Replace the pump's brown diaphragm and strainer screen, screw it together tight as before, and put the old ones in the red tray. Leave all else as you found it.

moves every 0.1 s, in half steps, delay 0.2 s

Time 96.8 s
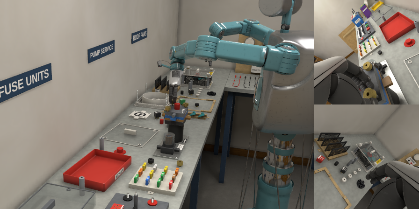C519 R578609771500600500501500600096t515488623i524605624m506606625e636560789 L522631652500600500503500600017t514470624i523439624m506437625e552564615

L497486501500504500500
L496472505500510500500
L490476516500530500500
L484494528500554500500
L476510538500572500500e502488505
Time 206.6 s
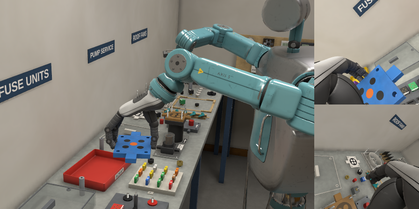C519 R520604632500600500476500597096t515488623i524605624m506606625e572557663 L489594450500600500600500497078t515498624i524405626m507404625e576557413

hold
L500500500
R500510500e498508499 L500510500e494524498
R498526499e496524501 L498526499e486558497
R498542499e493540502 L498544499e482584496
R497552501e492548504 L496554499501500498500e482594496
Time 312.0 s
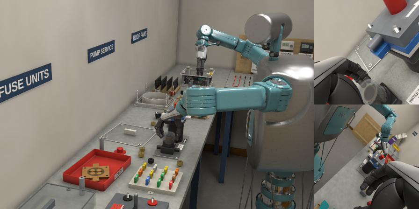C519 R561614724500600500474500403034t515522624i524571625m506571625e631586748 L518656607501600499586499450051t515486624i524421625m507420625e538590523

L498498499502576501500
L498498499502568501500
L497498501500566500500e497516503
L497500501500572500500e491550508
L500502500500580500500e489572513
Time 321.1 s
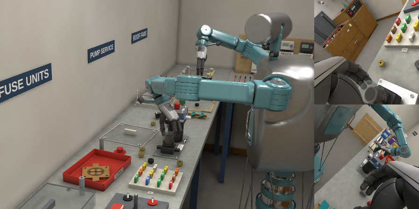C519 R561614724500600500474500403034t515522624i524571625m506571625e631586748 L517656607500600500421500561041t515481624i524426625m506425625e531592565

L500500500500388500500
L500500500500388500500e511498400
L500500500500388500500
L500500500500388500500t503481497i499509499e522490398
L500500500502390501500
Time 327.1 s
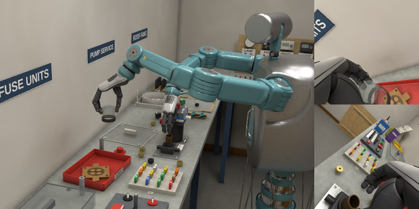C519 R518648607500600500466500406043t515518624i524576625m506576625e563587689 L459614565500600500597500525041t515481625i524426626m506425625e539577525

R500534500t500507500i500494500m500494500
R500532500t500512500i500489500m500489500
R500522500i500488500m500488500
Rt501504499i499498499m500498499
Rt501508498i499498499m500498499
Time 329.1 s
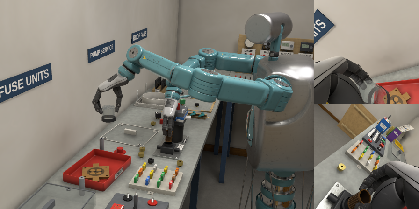C519 R518651607500600500466500406022t515529624i524566625m507567625e563589689 L459614565500600500597500525041t514481625i524426626m506425625e539577525

R472422507
R463432510e500476483
R463454510e498484480
R470472509
R484490505
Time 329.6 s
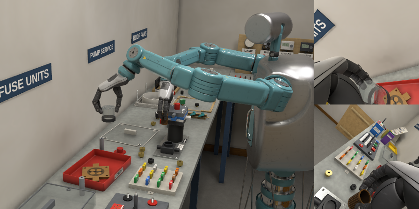C519 R512632609500600500466500406022t515529624i524566625m507567625e563582688 L459614565500600500597500525041t514481625i524426626m506425625e539577525

Lt502481496i499510498
hold
R500500500500502500500
hold
hold
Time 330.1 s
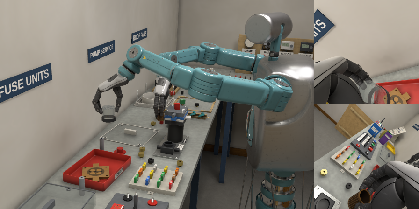C519 R509630609500600500466500406022t515529624i524566625m507567625e563582685 L459614565500600500597500525041t515481625i524426625m506425625e539577525

B500502503
B501506514
B502512528
B503518542
B504524554
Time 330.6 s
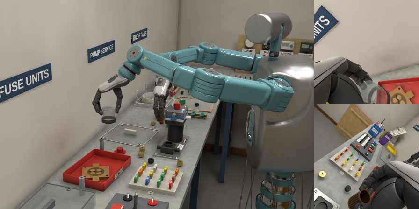C519 R508630605500600500468500405022t515529624i524566625m507567625e562582683 L460614559500600499596500528041t515481625i524426625m506425625e540577522

B505528563
B505530569
B504531571
B504531570
B504529565
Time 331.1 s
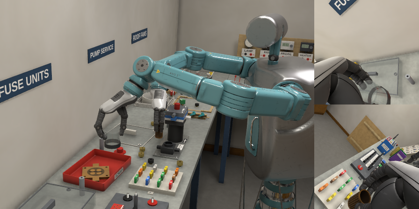C519 R507630560500600500491500400022t515529624i524566625m507567625e543582652 L471614504500600500587500549041t515481625i524426625m506425625e556577490

B504525558
B503520548
B503515535
B502509521
hold
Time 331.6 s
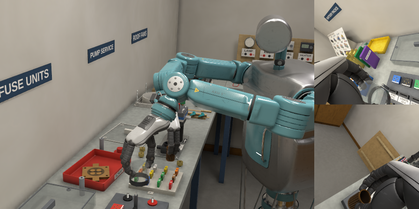C519 R517630518500600500513500401022t515529624i524566625m507567625e530582613 L494614455500600500574500567041t515481625i524426625m506425625e581577459

hold
hold
L500500500500498500500
hold
hold
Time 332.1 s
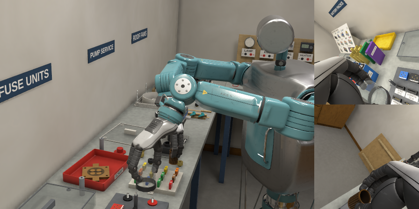C519 R518630514500600500515500401022t515529624i524566625m507567625e529582607 L496614452500600500572500569041t515481625i524426625m506425625e586577455

hold
R490500509500510500500
R478500522500520500500
R462500538500534500500
R451502551500544500500 Lt503481496m500509499
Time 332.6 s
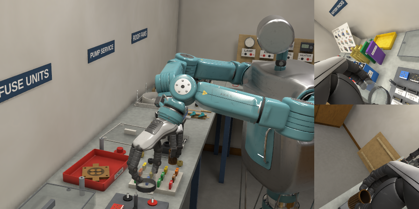C519 R517630515500600500510500401022t515529624i524566625m507567625e529581608 L496614451500600500572500569041t515481625i524426625m506425625e585577455

R441502560500554500500
R435504567500560500500e502454556
R432504568500562500500
R432504568500564500500
R432504568500564500500
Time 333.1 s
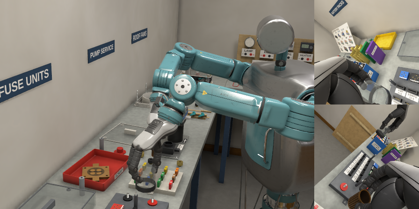C519 R502631530500600500466500406022t515529624i524566625m507567625e528574621 L496614451500600500572500569041t516481625i524426625m506425626e585577455

R432506570500562500500
R432508568500562500500e508476513
R431508567500564500500 Lt500481496
R433508566500564500500
R432512568500562500500
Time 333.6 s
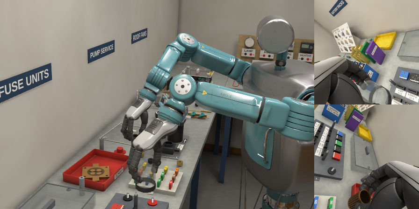C519 R484632548500600500420500440022t515529624i524566625m507567625e529566629 L496614451500600500572500569041t516481625i524426625m506425626e586577455

R431512567500562500500
R432514568502562501500e494520494
R435516567502562501500e492528487
R436522565500560500500
R440526558500556500500e489544477
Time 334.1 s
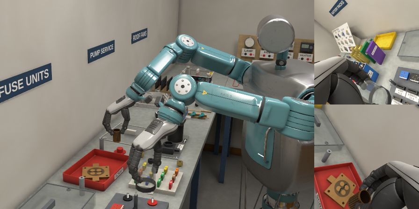C519 R466636566501600500400501493022t515529624i524566625m507567625e529567628 L496614451500600500572500569041t515481625i524426625m506425626e586577455

R449528550501548503500e488556481
R466532537501532503500e488552485
R480530523502518501500
R491518508502508501500
R497508501
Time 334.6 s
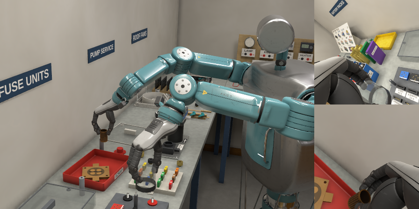C519 R453643578500600500406500533022t515529624i524566625m507567625e526579624 L496614451500600500572500569041t515481625i524426625m506425626e586577455

hold
hold
hold
R501518498497500501500
R503540499
R504564499497500503500t500510498i499494498m500496499e491542508
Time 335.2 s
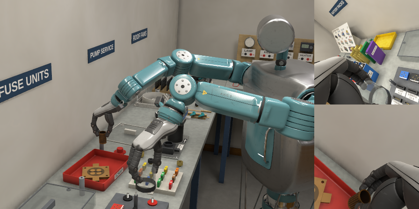C519 R452645579500600501407500536022t515529624i524566625m507567625e526581622 L496614451500600500572500569041t515481625i524426625m506425626e586577455

R503574499497500503500
R503568499
R501550498
R503538499
R500530500t501508498i499496499
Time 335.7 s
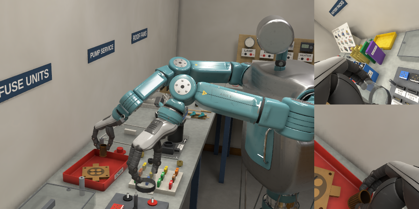C519 R453660579498600498407499536022t514529624i524566625m507567625e525591623 L496614451500600500572500569041t515481625i524426625m506425626e585577455

Rt500503500i500499500m500499500
Rt500499500i500501500m500501500
Rt500499500i500501500m500501500
Rt500498500i500502500m500502500
Rt500498500i500502500m500503500
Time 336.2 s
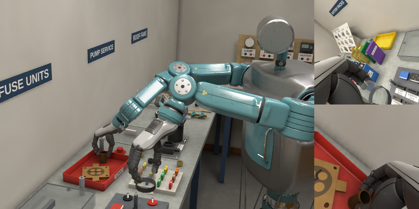C519 R453666579498600498407499536024t514528625i524567625m507567625e525594622 L496614451500600500572500569041t515481625i524426625m506425626e585577455

Rt501494500i500505500m500505500
Rm500503500
hold
Ri499501500
R500492500t501499500
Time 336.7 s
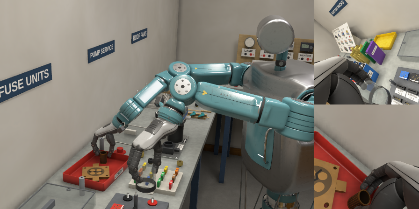C519 R453666579498600498407499536035t514523624i524572625m507572625e525594622 L496614451500600500572500569041t515481625i524426625m506425626e585577455

R500478500
R500466500
R500458500
R500450500
R503442499e502462507
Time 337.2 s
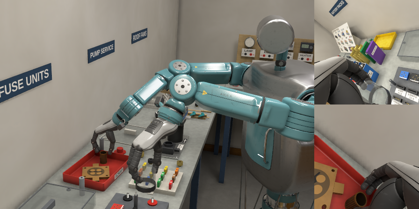C519 R453662579498600498407499536037t515521624i524573625m507572625e525592623 L496614451500600500572500569041t515481625i524426625m506425626e585577455

R500432500e504458508
R500426500e504460506
R500432500e504468506
R500448500e505474504
R500470500
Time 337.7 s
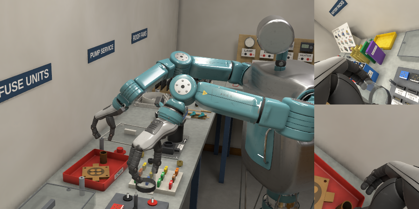C519 R453646579498600498407499536037t515521624i524573625m507572625e525583625 L496614451500600500572500569041t515481625i524426625m506425626e585577455

hold
hold
hold
B499497500
Lt502482496m500509497 B495491499
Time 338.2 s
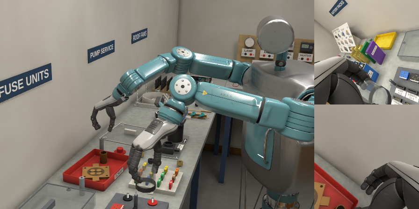C519 R453638579498600498407499536037t515521624i524573625m507572625e526579626 L496614451500600500572500569041t515481625i524426625m506425626e585577455

B489481498
B484470498
B479461498
B475455497
B472450496
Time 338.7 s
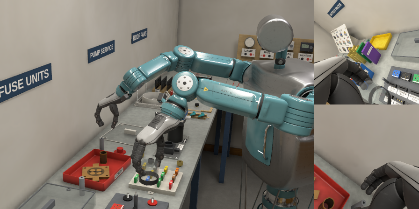C519 R456638590498600498407499536037t515521624i524573625m507572625e528579634 L499614463500600500572500569041t515481625i524426625m506425626e587577463

B470445496
B469443496
B469443496
B470446496
B473450497
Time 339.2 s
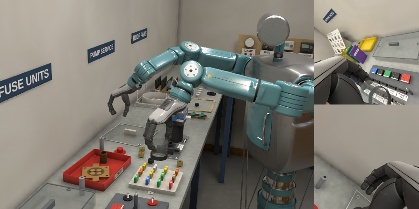C519 R465638626498600498407499537037t515521624i524573625m507572625e537579667 L506614497500600500573500568041t515481625i524426625m506425626e594577495

B476455497
B479461497
B483469497
B488479498
B494490500
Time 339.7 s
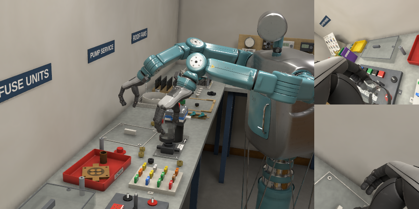C519 R473638656498600498408499539037t515521624i524573625m507572625e546579698 L512614527500600500574500567041t515481625i524426625m506425626e601577525

R499500496500500500500
hold
hold
hold
hold
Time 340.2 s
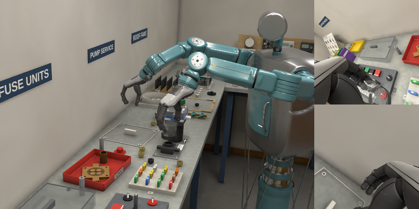C519 R474638660498600498408499539037t515521624i524573625m507572625e549579705 L513614531500600500574500567041t515481625i524426625m506425626e603577532

hold
R506498521t500497500i500503500m500503500
R510494546500502500500
R516490577
R523488601501504498500
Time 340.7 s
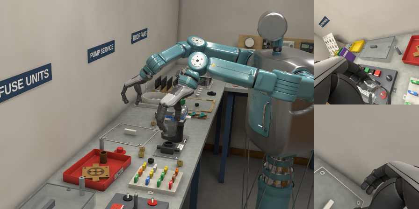C519 R475638663498600498408499539040t515519624i524574625m507574625e549579706 L513614531500600500574500567041t515481625i524426625m506425626e603577532

R528488622501504498500e527478613 Lt500481496
R531486633501504498500e538478617
R531488638501504498500e545488615
R532490636501506498500e552500607
R532490636501506498500e561502601
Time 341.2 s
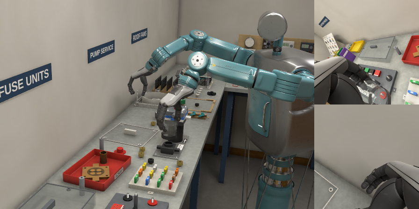C519 R481634692498600498409499542043t515518624i524575625m507575625e554574732 L513614531500600500574500567041t515481625i524426625m506425626e602577532

R531492638
R529494637501504498500
R529496637501506498500
R530498635
R532500636502504501500e571524558
